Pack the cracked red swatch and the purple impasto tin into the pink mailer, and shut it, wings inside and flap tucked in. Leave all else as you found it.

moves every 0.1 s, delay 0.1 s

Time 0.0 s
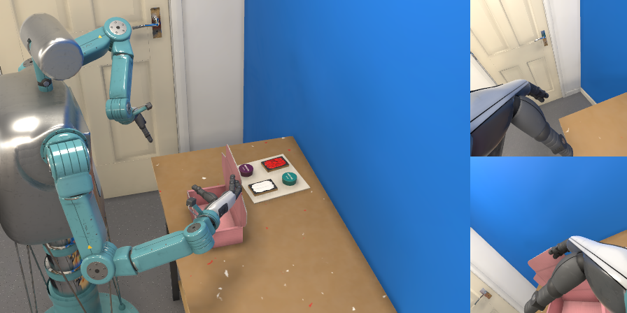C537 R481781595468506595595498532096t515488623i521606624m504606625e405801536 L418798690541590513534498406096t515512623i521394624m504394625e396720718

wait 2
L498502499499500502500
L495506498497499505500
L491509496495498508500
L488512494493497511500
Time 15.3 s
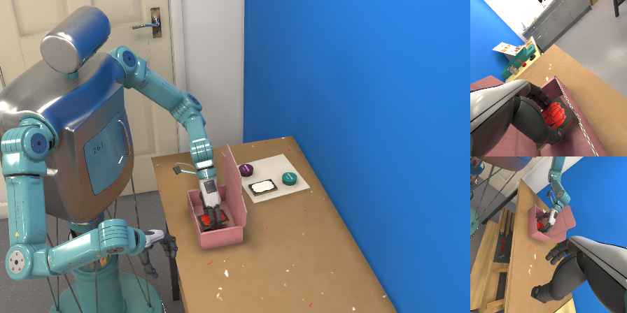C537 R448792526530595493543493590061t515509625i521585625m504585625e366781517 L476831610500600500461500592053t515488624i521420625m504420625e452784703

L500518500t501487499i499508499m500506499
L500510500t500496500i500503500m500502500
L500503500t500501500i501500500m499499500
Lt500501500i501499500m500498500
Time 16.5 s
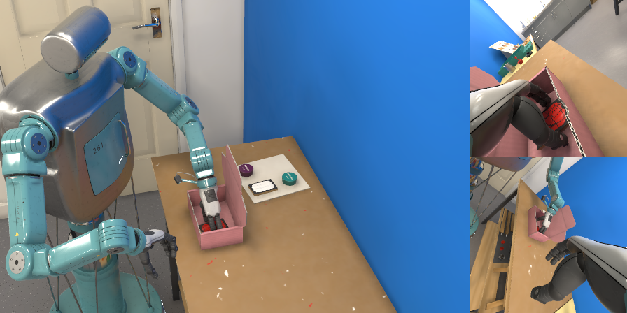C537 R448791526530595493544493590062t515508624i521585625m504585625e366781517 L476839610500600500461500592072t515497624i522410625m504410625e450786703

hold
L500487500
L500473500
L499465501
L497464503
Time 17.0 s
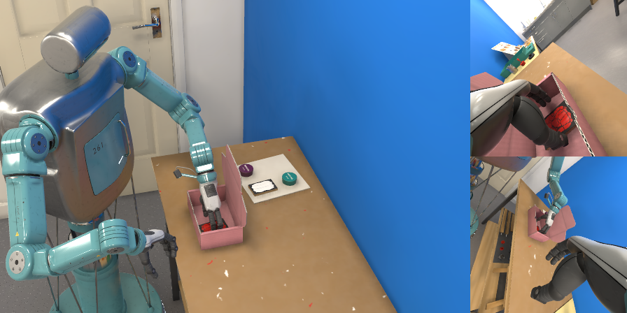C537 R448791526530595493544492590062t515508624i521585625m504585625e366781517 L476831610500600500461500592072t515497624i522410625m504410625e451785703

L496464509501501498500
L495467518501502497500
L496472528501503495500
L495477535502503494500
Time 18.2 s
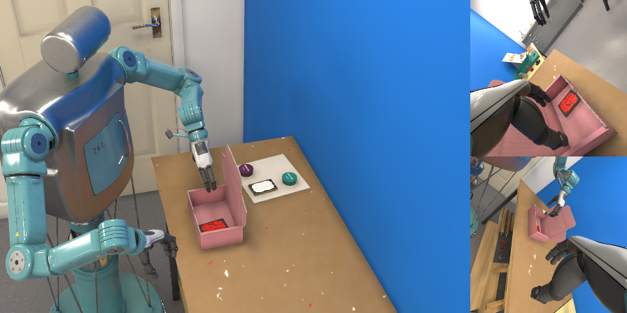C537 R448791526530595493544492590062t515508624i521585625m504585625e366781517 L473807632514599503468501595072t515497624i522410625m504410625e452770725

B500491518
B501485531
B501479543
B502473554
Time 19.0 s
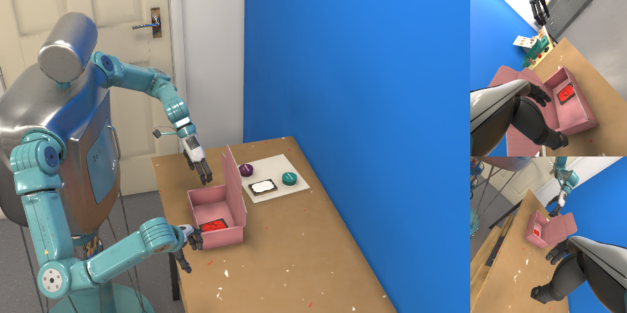C537 R470791533530595501518493598062t515508624i521585625m504585625e390781504 L465807642513599507444501583072t515497624i522410625m504410625e424770726

B503464573
B503466570
B503468565
B502472557
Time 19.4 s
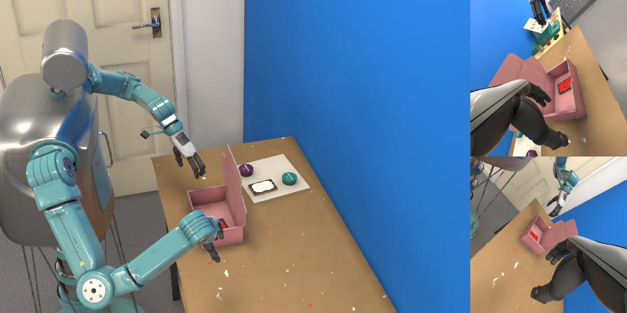C537 R486791542529595508496493600062t515508624i521585625m504585625e415781497 L457807648511599510427501568072t515497624i522410625m504410625e398770721

B502477548
B501482537
B501488525
B500495512
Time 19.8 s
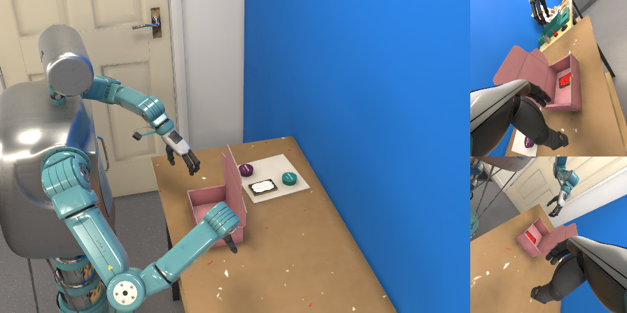C537 R495792550528595512483493598062t515508624i521585625m504585625e432781495 L452807650509599511418501558072t515497624i522410625m504410625e381770714

hold
hold
hold
hold
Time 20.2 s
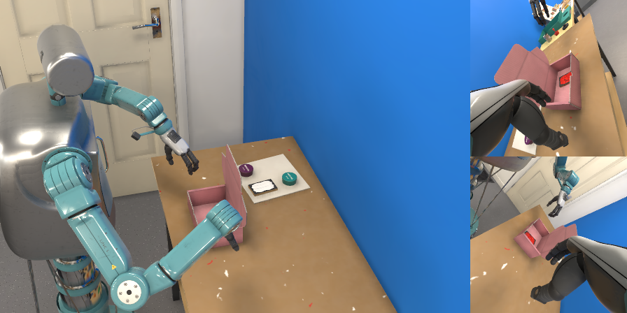C537 R495791551528595512482493598062t515508624i521585625m504585625e434781495 L451808651509599511418501557072t515497624i522410625m504410625e379770713

hold
hold
L511501517502501498500
L522502534504503497500
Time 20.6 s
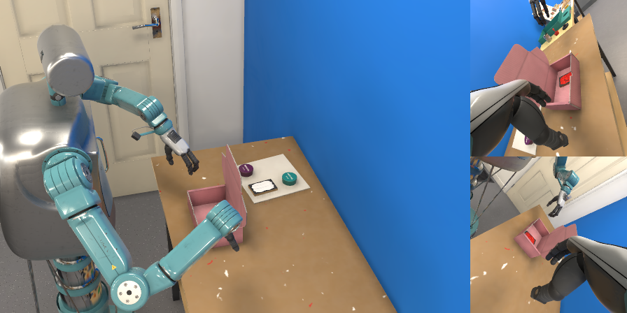C537 R495791551528595513482493598062t515508624i521585625m504585625e434781495 L452808651510599511418501557072t515497624i522410625m504410625e379770713

L527501541505503496500
L527501541505503496500
L527502541505503496500
L528502540505503496500
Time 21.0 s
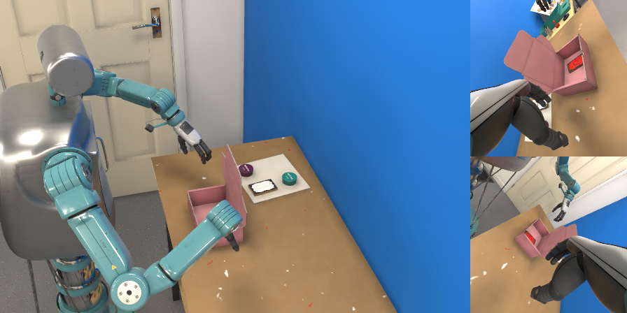C537 R495791551528595513482493598062t515508624i521585625m504585625e434781495 L463808669516597518421501561072t515497624i522410625m504410625e378765716

L530503535505503495500
L532504529506503495500i500499500m500499500
L536507519506503496500
L541509510505503496500t500501500i500498500m500498500
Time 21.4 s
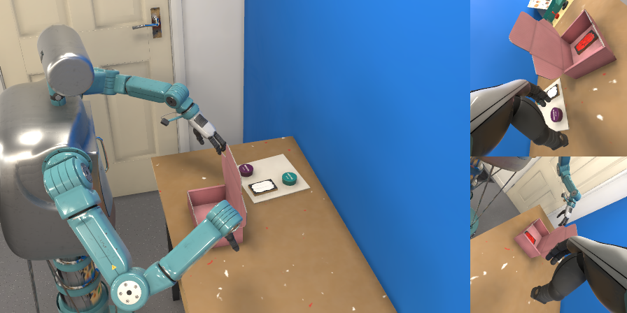C537 R495791551528595512482493598062t515508624i521585625m504585625e434781495 L477810683523594525424501564072t515497624i522410625m504410625e382763716

L544510504505503496500
L545511501505503496500t500502500m500498500
L543512500505503496500
L538514499505503496500
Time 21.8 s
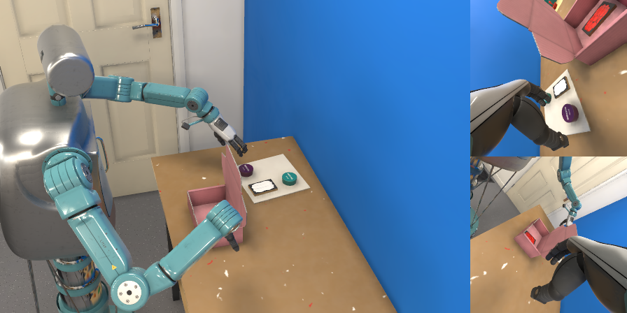C537 R495791551528595512482493598062t515508624i521585625m504585625e434781495 L496814686529591530427501568075t515498624i522408625m504408625e395767709

L528519498504502497500
L517523497502501497500
L507528496
L499529496
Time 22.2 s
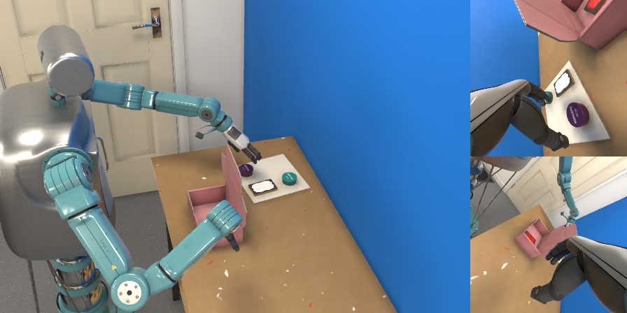C537 R495791551528595512482493598062t515508624i521585625m504585625e434781495 L507823685533588533429501570076t515499624i522408625m504407625e405769700

L497520497501500500500
hold
hold
hold
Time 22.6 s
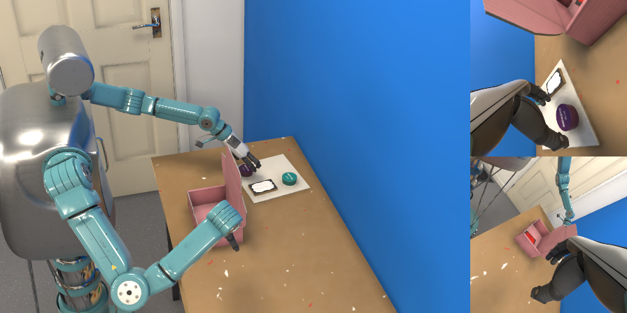C537 R495791551528595513482493598062t515508624i521585625m504585625e434781495 L506829684533588534429500570076t515499624i522408625m504407625e405772697

L498509501
L497517502
L498518501
L499514500
L499508500
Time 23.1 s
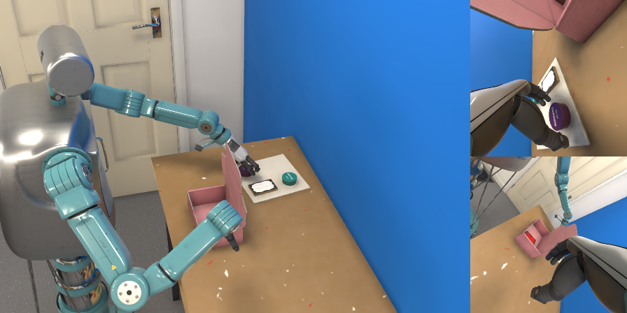C537 R495791551528595513482493598062t515508624i521585625m504585625e434781495 L505835685533588534429500570076t515499624i522408625m504407625e405774696

hold
hold
Lt500497500i500503500m500503500
Lt500492500i500508500m500508500
Lt500488500i500512500m500512500
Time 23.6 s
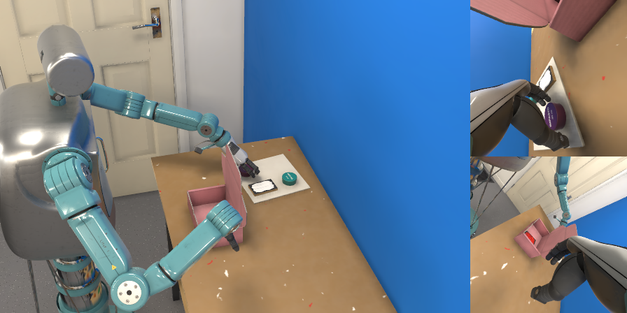C537 R495791551528595513482493598062t515508624i521585625m504585625e434781495 L505837685533588534429500570076t515499624i522409625m504408625e405775695

Lt500488500i500512500m500512500
Lt500489500i500512500m500512500
Lt500490500i500511500m500512500
Lt499500500i499501500m500499500
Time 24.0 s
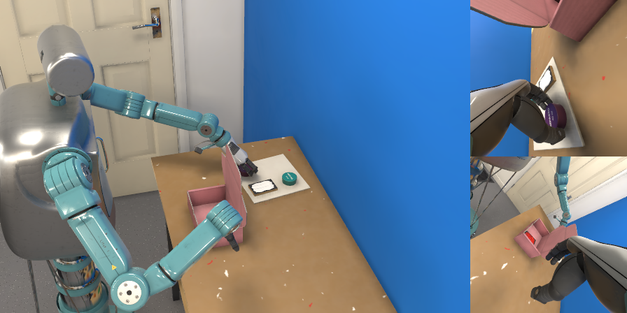C537 R495791551528595513482493598062t515508624i521585625m504585625e434781495 L505837685533588534429500570050t515486625i522422626m504421625e405775695

Lt500493499i499503499m500499499
L500501500t501486498i499506499m500500499
Lt502485498i500509499m500504499
L500498500t502484498i500512498m500507499
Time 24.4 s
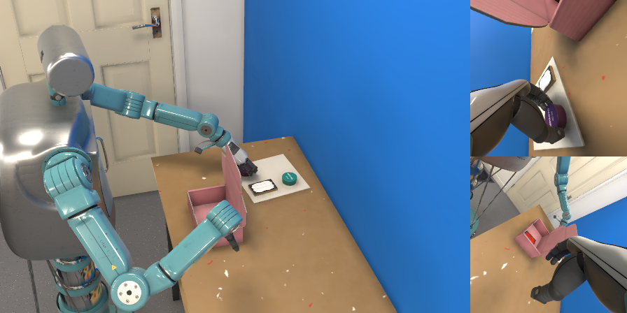C537 R495791551528595513482493598062t515508624i521585625m504585625e434781495 L505837685533588534429500570048t515485624i521422625m504422625e405775695

L501490500i500513498m500508499
L502480501
L502470501t500483497i499512498m500506499
L502464502
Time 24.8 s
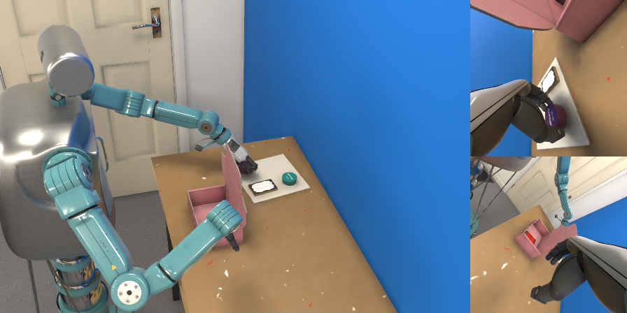C537 R495791551528595513482493598062t515508624i521585625m504585625e434781495 L505833685533588534429500570046t516485625i522424625m504424625e405773697

L503459504
L503461503e503482512
L502475502e503487508
L501491501
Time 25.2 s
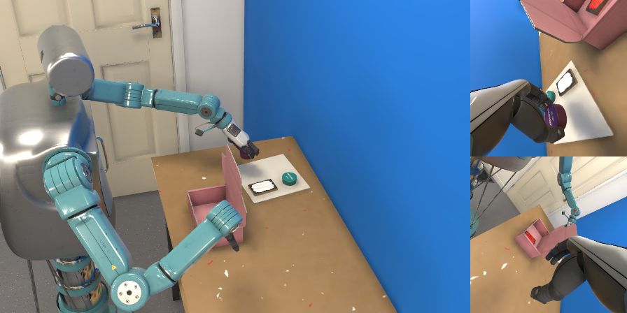C537 R495791551528595513482492598062t515508624i521585625m504585625e434781495 L506816686533588534429500570046t515485624i521424625m504424625e405767702

hold
hold
L483485494500498500500
L467471488500496500500
